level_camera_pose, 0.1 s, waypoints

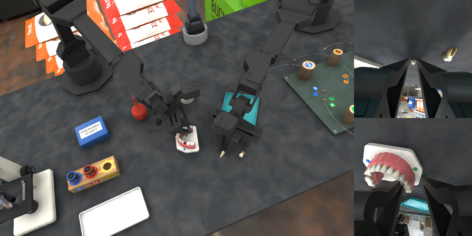R -49 643 389, 48 88 -5, -22 17 96, 27. L 52 648 307, -35 82 -46, 80 0 -60, 14. Camera 663, -11 83 55, 99 13 0
R488661347548588495478517596027 L513662327465582454580500440014

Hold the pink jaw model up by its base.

R488661347547588496477517596017 L513662327466582453580499440009
